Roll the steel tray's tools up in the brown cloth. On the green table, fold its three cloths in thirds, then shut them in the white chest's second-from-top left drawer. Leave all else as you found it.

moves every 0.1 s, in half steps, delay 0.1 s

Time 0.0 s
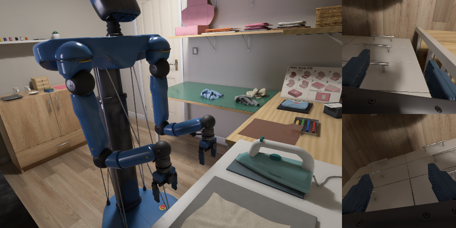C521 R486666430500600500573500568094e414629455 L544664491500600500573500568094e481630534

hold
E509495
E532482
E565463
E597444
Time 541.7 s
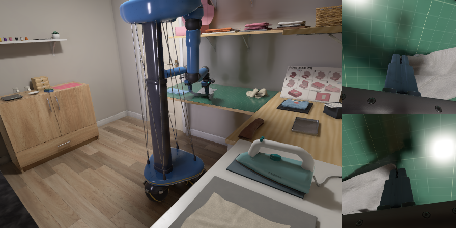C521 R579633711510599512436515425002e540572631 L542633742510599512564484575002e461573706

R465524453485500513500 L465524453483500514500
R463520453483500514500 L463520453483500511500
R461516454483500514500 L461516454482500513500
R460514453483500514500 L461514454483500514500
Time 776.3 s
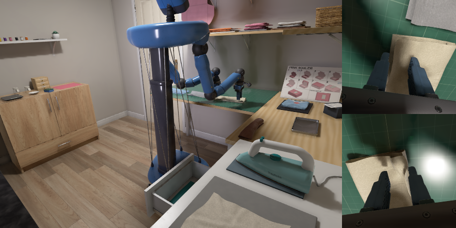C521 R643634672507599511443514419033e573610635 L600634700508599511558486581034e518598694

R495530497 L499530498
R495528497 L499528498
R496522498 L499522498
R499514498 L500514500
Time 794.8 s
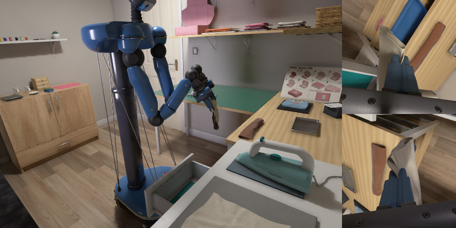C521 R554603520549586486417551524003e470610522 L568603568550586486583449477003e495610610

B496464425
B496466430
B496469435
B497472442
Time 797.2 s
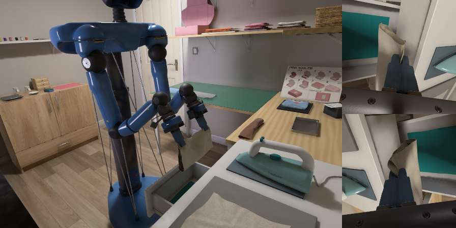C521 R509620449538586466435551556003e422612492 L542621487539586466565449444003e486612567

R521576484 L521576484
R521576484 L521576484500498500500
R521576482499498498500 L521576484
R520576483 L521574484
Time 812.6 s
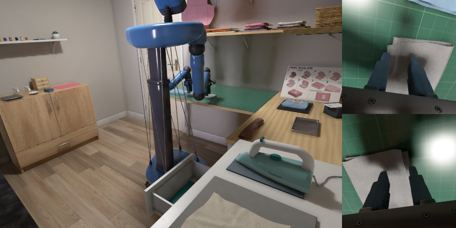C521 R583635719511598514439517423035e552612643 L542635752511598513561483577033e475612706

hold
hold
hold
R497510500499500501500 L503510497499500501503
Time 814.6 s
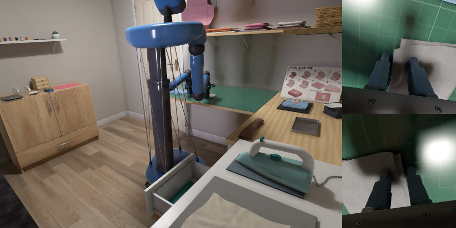C521 R581643718508599511438514422030e551612641 L543643749508599510562487577033e474613706

hold
R503504503500500500495 L503506503501500499493
hold
R504504504501500499497
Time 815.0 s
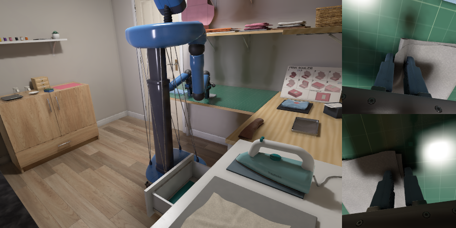C521 R581643719508599510438513422021e551612642 L543643749509599511562486577021e474613706

hold
R504504502500500500497 L504506504500500500494
hold
R503504503500500500497
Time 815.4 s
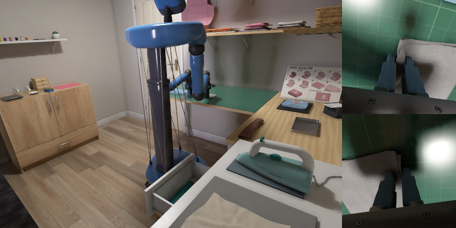C521 R581643719508599511438513422016e551612642 L543643749508599510562487577016e474613706

hold
hold
R501504501500500500494 L503504506501500499492
R501504501500500500494 L503504506501500499492
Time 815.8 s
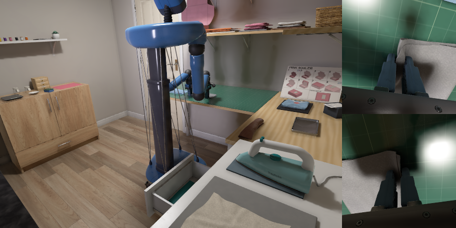C521 R582643719509599511438514422007e551612642 L544643750508599510562487577013e474613706

L503504503501498499494
L501504501501500499494
L501504501500500500494
hold
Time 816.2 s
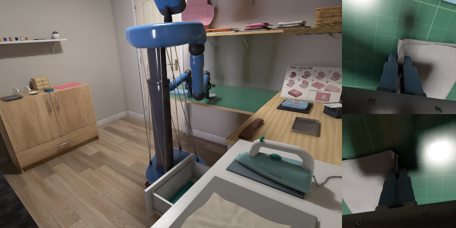C521 R582643719509599511438514422005e551612642 L544643750509599511562486577012e474613706

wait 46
R501502499 L501500501
R501498499 L501498501
R500494500 L500494500
R500492500 L500492500
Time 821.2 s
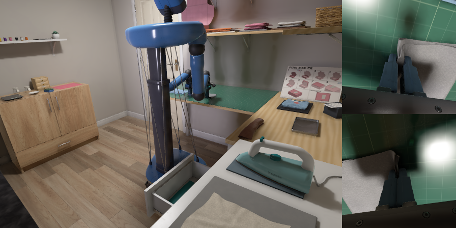C521 R582643719509599511438514422004e551612642 L544643750508599511561486578012e474613706

R500494500 L500494500
R500498500500500500495
hold
hold
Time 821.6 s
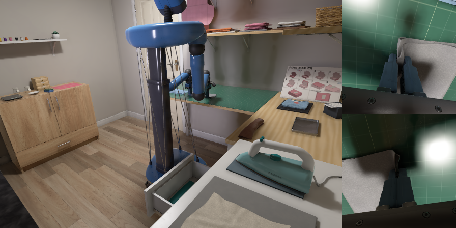C521 R582642719508599511438514422004e551612642 L544642750508599511562486578012e475613706

hold
hold
hold
hold
R500492500501500499500 L501492501501500499500
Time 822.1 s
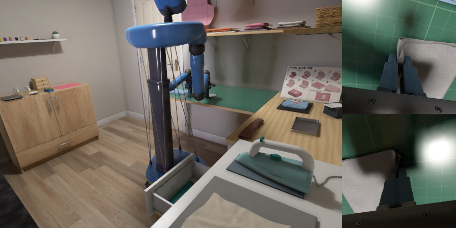C521 R582642719508599511438514422003e551612642 L544642750508599511562486578012e475613706

R501484501 L501484501
R503480503501500499500 L503480503501500499500
R501480504503500497500 L504482502503500497500
R501482504503500497500 L504482502
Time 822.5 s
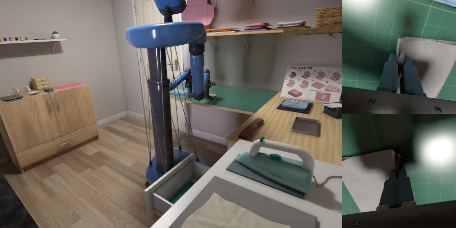C521 R582638720510599512439516423003e552612643 L544638751510599512561484577012e475612707

R501484501 L501482501501500499500
R501490501501500499500 L501488501
hold
hold
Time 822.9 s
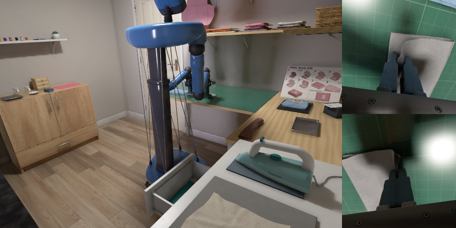C521 R582636720511598513439517423003e552612644 L545636751511599513561483577012e476612707

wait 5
L500510500
L499520501499500501500
L499522501497500503500
L499520501497500503510
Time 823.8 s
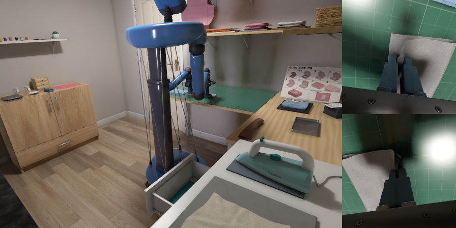C521 R582636720511598513439517423003e552612644 L545638751510599512561484577012e476612707

hold
L499504499499500501514
L497500497
L497498497500500500524
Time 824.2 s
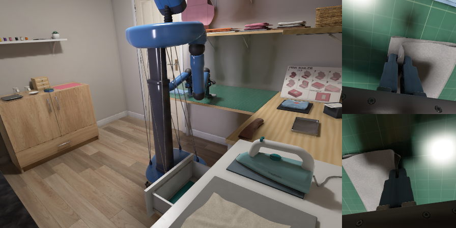C521 R582636720511598513439517423003e552612644 L544641751508599511561487578020e476612707

hold
L499500499
hold
hold
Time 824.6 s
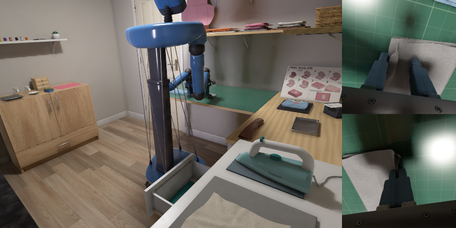C521 R582636720511598513439517423003e552612644 L544641751508599511561486578038e475612707

hold
L496498496500502500500
L489498494500504500500
L484500501
L482500510
L482500516
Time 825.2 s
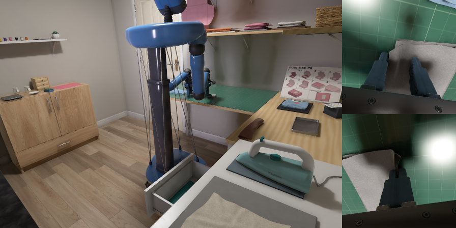C521 R582636720511598513439517423003e552612644 L542641750509599510563486577038e473613706

L482502516
L490506509
L496510504
L500512500
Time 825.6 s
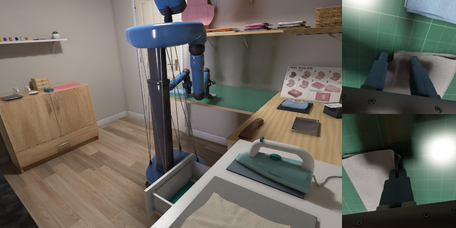C521 R582636720511598513439517423003e552612644 L539642753509599510563486577038e472613705

L500510500
L500506500
hold
hold
